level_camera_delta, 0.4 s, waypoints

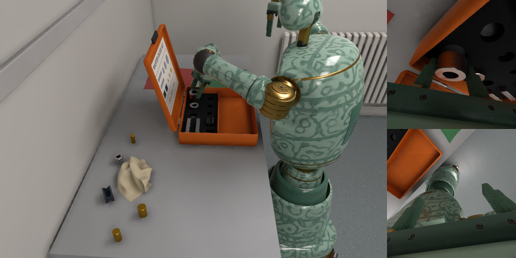R 340 495 1306, 0 100 0, 56 0 83, 110. L -11 799 1281, -36 91 -22, 50 -1 -87, 53. Base. Camera 861, -2 62 78, 100 2 0

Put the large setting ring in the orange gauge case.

R500500499500500500500 L501503499495500508491 B500500500
